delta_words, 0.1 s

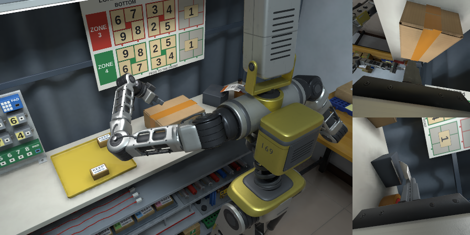R 316 765 1307, -78 0 63, 0 -100 0, 0. L -92 687 1071, 59 71 39, -55 0 84, 0. Base. Camera 890, -2 59 81, 100 3 0

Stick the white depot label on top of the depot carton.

R right 5 up 10 near 4 tipaway 0 L right 0 open 1 B500500500
